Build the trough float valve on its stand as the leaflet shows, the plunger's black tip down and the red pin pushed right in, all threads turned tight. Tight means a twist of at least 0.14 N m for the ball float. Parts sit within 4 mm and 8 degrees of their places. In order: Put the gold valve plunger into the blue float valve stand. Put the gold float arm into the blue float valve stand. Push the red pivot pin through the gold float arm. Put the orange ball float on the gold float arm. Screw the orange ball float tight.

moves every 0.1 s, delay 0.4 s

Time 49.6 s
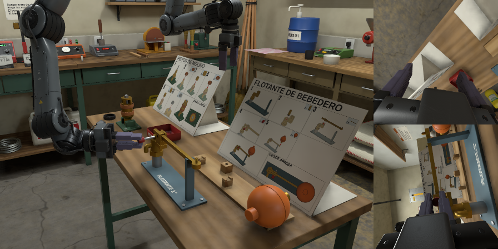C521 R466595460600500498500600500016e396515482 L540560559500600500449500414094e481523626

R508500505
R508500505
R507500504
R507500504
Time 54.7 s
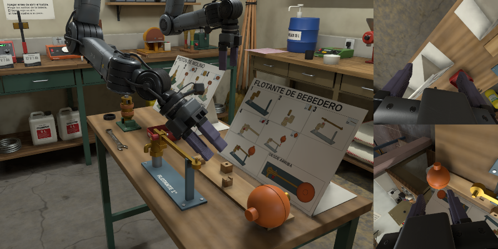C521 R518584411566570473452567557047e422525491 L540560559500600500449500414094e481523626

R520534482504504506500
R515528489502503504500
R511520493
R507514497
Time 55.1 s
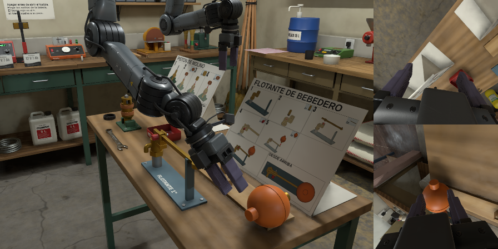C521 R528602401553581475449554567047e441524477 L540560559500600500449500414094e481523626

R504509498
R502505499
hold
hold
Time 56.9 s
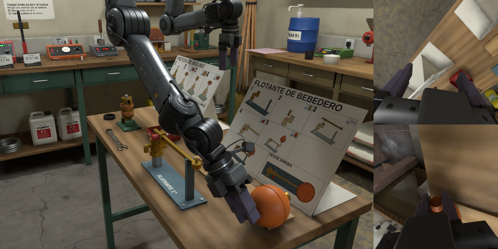C521 R535615395549584476450550571026e461515461 L540560559500600500449500414094e481523626

hold
hold
hold
R499500499
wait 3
R500490500
R499481500499500500500
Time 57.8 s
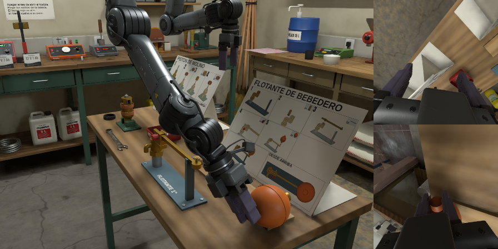C521 R535615394549584476450550571026e461515461 L540560559500600500449500414094e481523626

R496476503496498502500
R493475505492495504500e470514518
R490476507488494506500
R489478508486493507500
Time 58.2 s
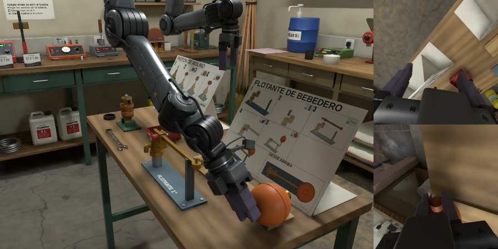C521 R535612394549584475450550570026e459516462 L540560559500600500449500414094e481523626

R490479510485492507500
R489479509485492508500
R488479508485493508500
R489479509485493507500
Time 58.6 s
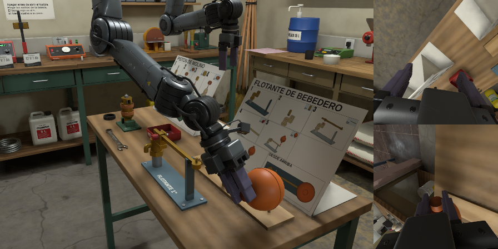C521 R531602397544583467441555559026e447522470 L540560559500600500449500414094e481523626

R489479509485492507500
R489479509486492508500e473493490
R490478509486493508500
R490478509485493507500
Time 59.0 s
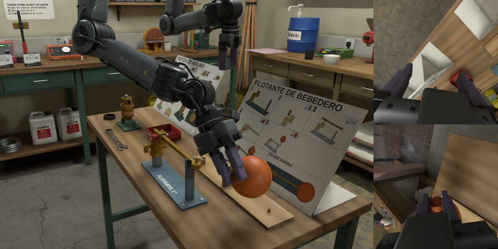C521 R526593401539579453428558538026e434524474 L540560559500600500449500414094e481523626

R490479510485492507500
R489479509485492508500
R490477508485493508500
R490478509485493508500
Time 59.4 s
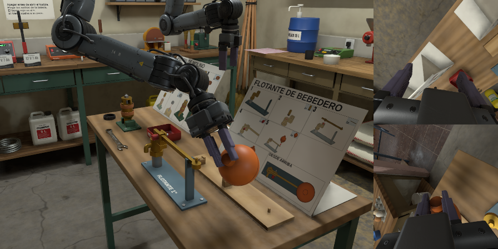C521 R522583405537572441418555516026e422521471 L540560559500600500449500414094e481523626

R489479510485493508500
R489478510485493507500e495493489
R490477510485493507500
R490477509485493508500
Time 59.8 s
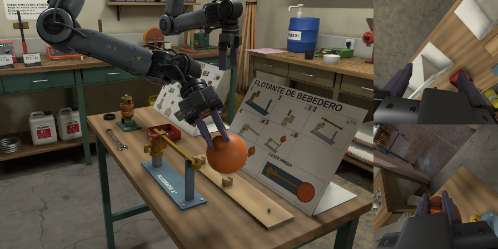C521 R517574409537563431412548497026e415517465 L540560559500600500449500414094e481523626

R490478510485493508500
R490478510485493508500
R491478510485493507500e490501508
R492479510485493507500e486503517
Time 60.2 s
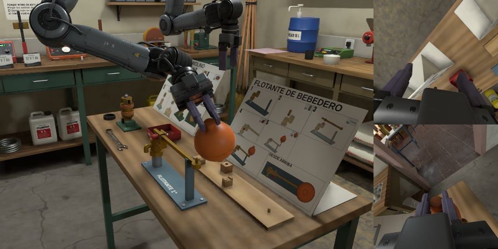C521 R512564414539549422409532475026e412514460 L540560559500600500449500414094e481523626

R493490508486493508500e487504519
R496500505487493507500e491503516
R499505502491496504500e495503513
R500506501496498501500e498503509
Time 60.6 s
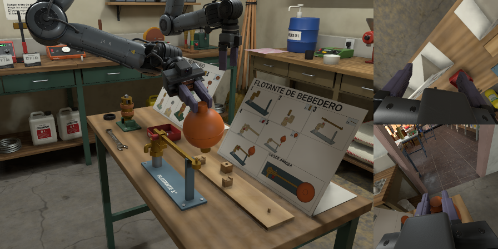C521 R508554419543536417410514459026e408513461 L540560559500600500449500414094e481523626

R500505500e499502505
R500503499
R500502500
hold
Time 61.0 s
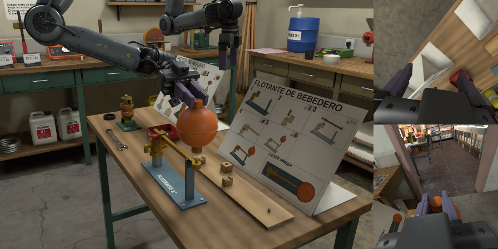C521 R506554421547526415413499451026e404515468 L540560559500600500449500414094e481523626

R500500500
hold
hold
hold
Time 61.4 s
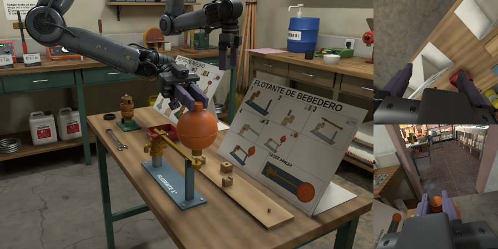C521 R506555420547525416413499451026e404515470 L540560559500600500449500414094e481523626

R500502500
R500505500
R500508501501500501500
R500509501
R500509500500500500500
R500508500
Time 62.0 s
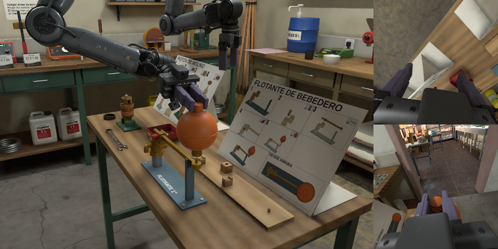C521 R506556420547525416413499451026e404515470 L540560559500600500449500414094e481523626

R501504500
hold
R500501500
hold
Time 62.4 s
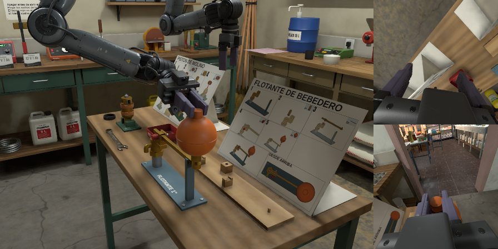C521 R506560421547526416413499451026e405516471 L540560559500600500449500414094e481523626

hold
R500501500500500500517
hold
hold
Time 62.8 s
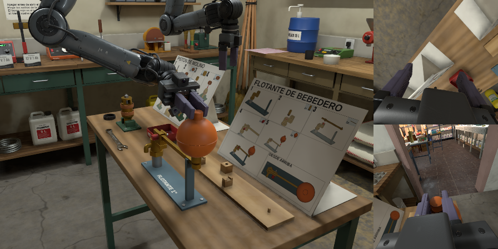C521 R506560421547526416413499451026e405516471 L540560559500600500449500414094e481523626

hold
hold
hold
hold
hold
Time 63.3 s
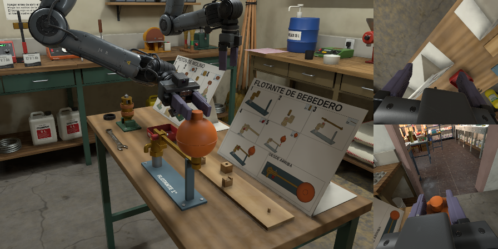C521 R506560421547526416413499451043e405516471 L540560559500600500449500414094e481523626

R500500500503501501500
R500500500506501502500
R500501499510502504500
R500502499514502506500
R500501499516502506500
R500501500516503507500
R500502500517503507500
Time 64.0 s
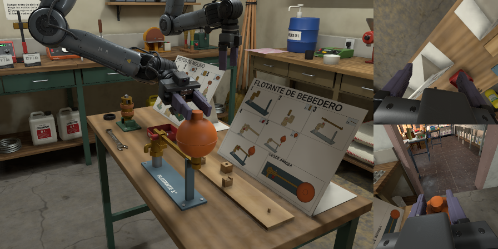C521 R506560421546530417412500452043e405516471 L540560559500600500449500414094e481523626

R501501501517503506500
R499500500517503507500
R500501501517503507500
R500501501516503507500
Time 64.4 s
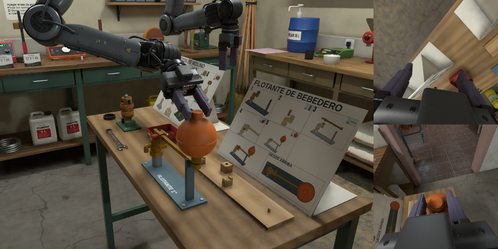C521 R506561420540549423411502455043e404515468 L540560559500600500449500414094e481523626

R499501501516503507500
R498502501517503506500
R498503502517503506500
R499503503517502507500
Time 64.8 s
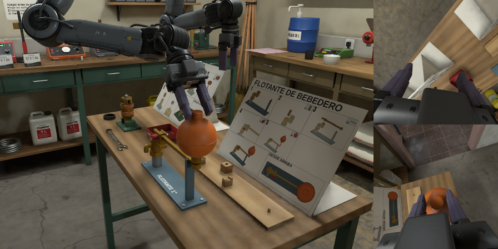C521 R506561421529574439408503460043e405515468 L540560559500600500449500414094e481523626

R500501501516502507500
R500501502516503507500
R499501502517503507500
R499501502516503507500
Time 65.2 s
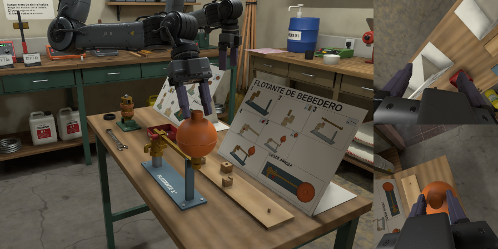C521 R505562421520587456406504465043e416523484 L540560559500600500449500414094e481523626

R500501502515503506500
R500500502511502505500
R500499502507501503500
R500500501504501501500
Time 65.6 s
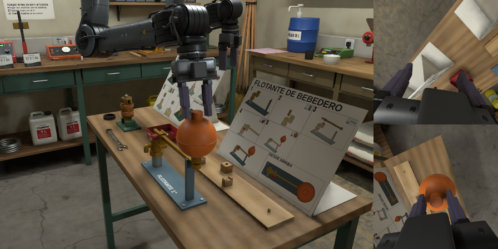C521 R505563422507598482405502470043e433527488 L540560559500600500449500414094e481523626

hold
hold
R500500499499500500460
R500500499500500500460
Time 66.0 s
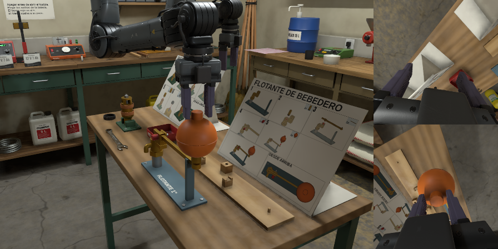C521 R505563423500600499404500473043e442526485 L540560559500600500449500414094e481523626

R500500500500500500460
R500500500500500500460
hold
hold
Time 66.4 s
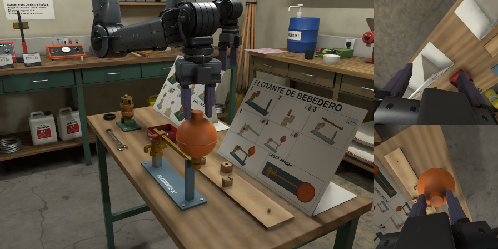C521 R505563423500600500404500473043e443526485 L540560559500600500449500414094e481523626

hold
hold
hold
hold
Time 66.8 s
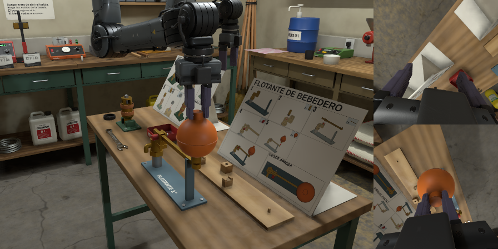C521 R505563423500600500404500473026e443526485 L540560559500600500449500414094e481523626

R500500500500521501500
R500500500500541501500
R499500500500548501500
R499500500500549501500
R500500500500549501500
R500500500500549501500
R500500500500549501500
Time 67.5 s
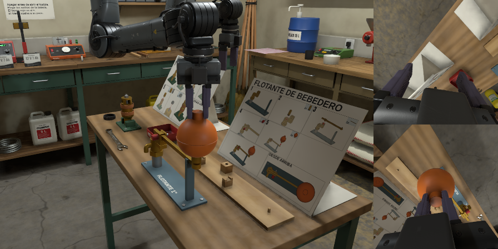C521 R505563423500600500400500504026e442526483 L540560559500600500449500414094e481523626

R500500500500549500500
R500500500501549500500
R500500500501549501500
R500500500501549501500
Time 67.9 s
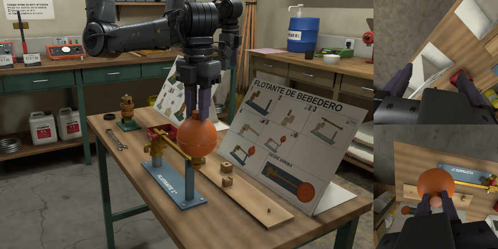C521 R505563423500600500429500571026e439525478 L540560559500600500449500414094e481523626

R500500500501549500500
R500500500501549500500
R500500500500545501510
R500500500500528501509
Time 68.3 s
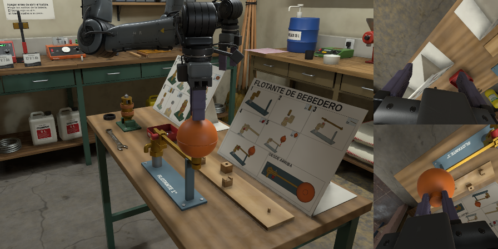C521 R505563423500600500497500600026e438523472 L540560559500600500449500414094e481523626

hold
R500500500501501500500
hold
hold
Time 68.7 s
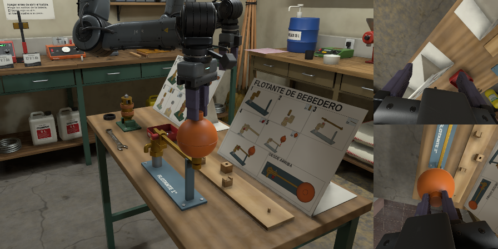C521 R505563423500600500564500577026e437521466 L540560559500600500449500414094e481523626

hold
hold
L500499500
Re502498506 L500496500e500496500
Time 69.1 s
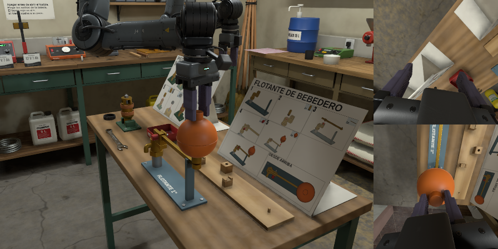C521 R505563423500600501571500571036e437521465 L540560559500600500449500414094e481523626

R500501500e504495509 L500492500e500491500
Re505492510 L500489500e500488500
Re507490512 L500486500e500485500
Re509487514 L500483500e500482500
Re510486515 L500482500e500481500
Re512485516 L500481500e499481500
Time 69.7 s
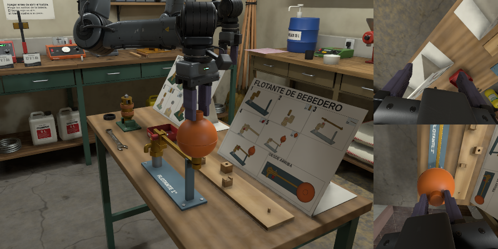C521 R505563423500600501570500571035e438519467 L540558559500600500449500414094e481521626

Re512485516 L500481500e499481500
Re512485516 L500483500e500482500
R500500500e511486514 L500485500e500484500
Re509488511 L500487500e500487500
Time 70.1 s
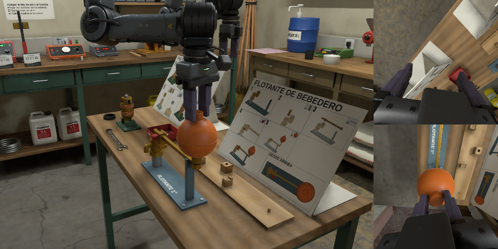C521 R505563423500600501570499571035e442514473 L540551559500600500449500414094e481514626

R500499500e506491507 L500491500e500491500
Re503495503 L500495500e500495500
hold
hold
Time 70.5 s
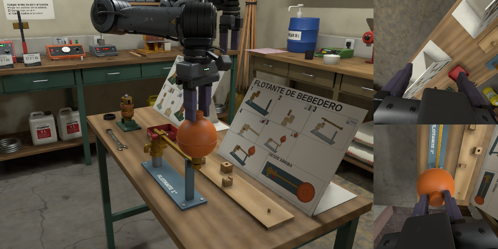C521 R505564423500600501570499571035e447508480 L540543559500600500449500414094e481506626

R500500500500477500500
R500500500500454500500
R499500500500447499500
R500499500500446499500
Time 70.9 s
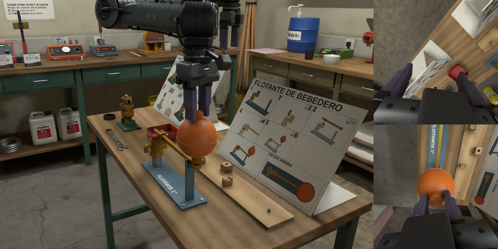C521 R505563423500600501570500571035e449505482 L540541559500600500449500414094e481503626

R500499500500446499500
R500500500500446499500
R500500500500446499500
R500500500500446499500
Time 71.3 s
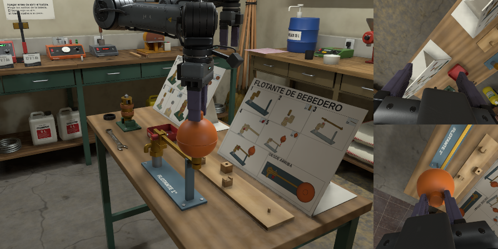C521 R505563423500600501523499597035e447506484 L540541559500600500449500414094e481503626

R500500500500447499500
R500500500500447500500
R500500500500446500500
R500500500500446499500
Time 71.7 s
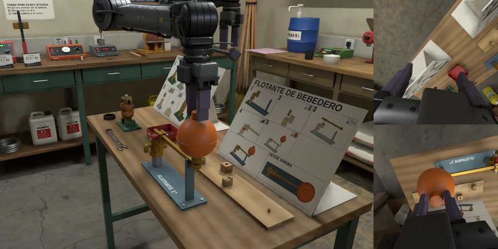C521 R505563423500600501443499582035e445507488 L540541559500600500449500414094e481503626

R500500500500446499500
R500500500500446499500
R500499500500446500500
R500500501500447500500
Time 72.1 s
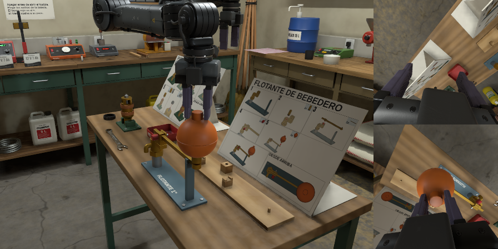C521 R505563423500600501401500515035e445507490 L540541559500600500449500414094e481503626

R500500500500447499500
R500500500500446499500
R500500500500446500500
R500500500500446500500
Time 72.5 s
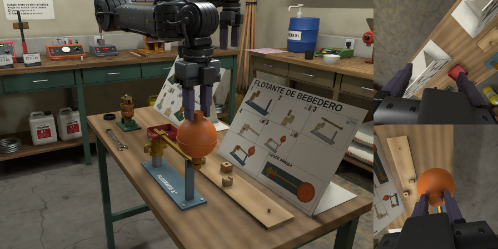C521 R505563423500600501422500437035e446507491 L540541559500600500449500414094e481503626

R500499499500446500500
R500500500500446500500
R500500500500447500500
R500500500500450500500e511496490
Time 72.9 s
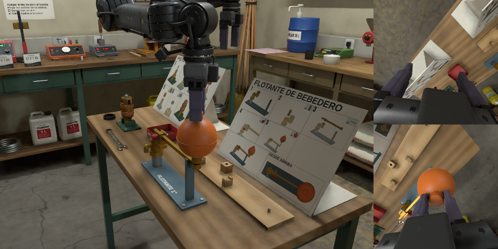C521 R505563423500600501493501400035e448507490 L540541559500600500449500414094e481503626

R500500500500469500500
R500500499501490500500
R500501501501499500500
R501500501500500500465
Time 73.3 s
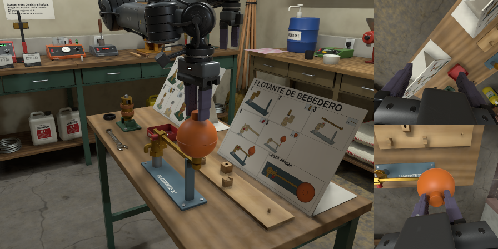C521 R505563423499600500561501421035e451506487 L540541559500600500449500414094e481503626

hold
hold
hold
hold
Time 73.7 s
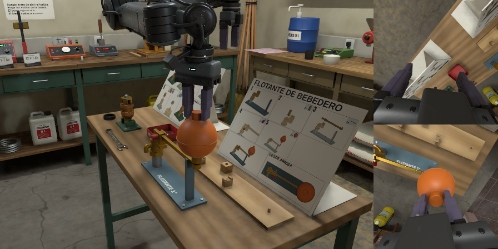C521 R505563423499600501586501449035e453505485 L540541559500600500449500414094e481503626

hold
hold
hold
R500500500500523500500
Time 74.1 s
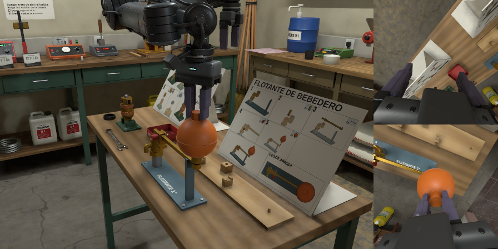C521 R505563423499600500586501449026e453505485 L540541559500600500449500414094e481503626

R500500500500545500500
R500500500500553500500
R500500500500553500500
R500500500500553500500
R500500500500553500500
R500500500500553500500
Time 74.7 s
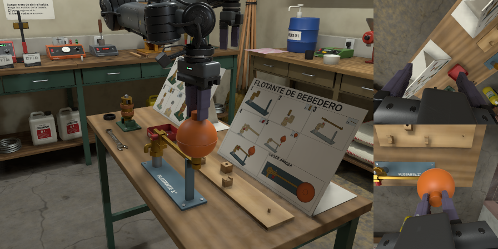C521 R505563423499600501557501418026e452506487 L540541559500600500449500414094e481503626

R500500500500552500500
R500500500501552500500
R500500500501553500500
R500500501501553501500
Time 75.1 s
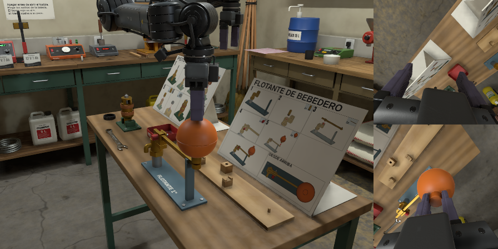C521 R505563423500600501478501402026e448507490 L540541559500600500449500414094e481503626

R500500501501553501500
R500500501501553500500
R500500500500553500500
R500500500500553501500
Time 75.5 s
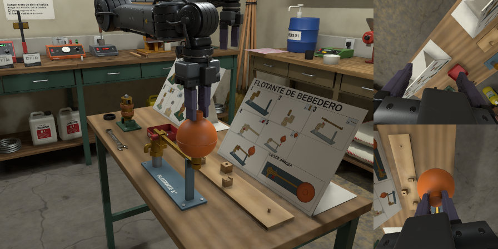C521 R505563423500600501414501448026e446507491 L540541559500600500449500414094e481503626

R500500500500552501500
R500500500501553500500
R500500500501553500500
R500500500501553500500
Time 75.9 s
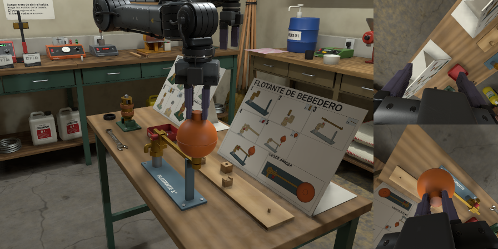C521 R505563423500600500404500526026e445507490 L540540559500600500449500414094e481503626

R500500500500553501500
R500500500501552501500
R500500500501552500500
R501500500500553501500
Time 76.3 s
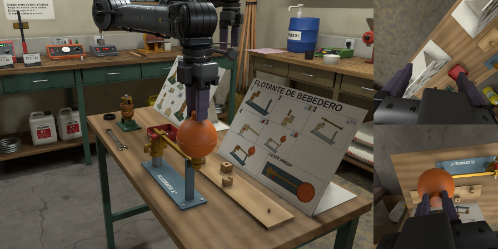C521 R505563423501600500453500588026e445507488 L540541559500600500449500414094e481503626

R501500500501553501500
R500500500501553500500e508497493
R500500500500552500500e505498496
R500500500500552501500e503498495
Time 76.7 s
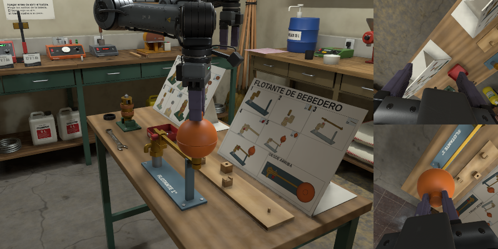C521 R505564423500600500531500595026e447506485 L540541559500600500449500414094e481503626

R500500500501549500510
R500500500500531500509e503499497
hold
hold
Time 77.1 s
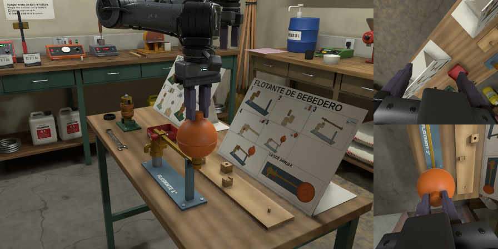C521 R505564423500600500586500552026e450505481 L540540559500600500449500414094e481503626

hold
R500500500500500500500
hold
hold
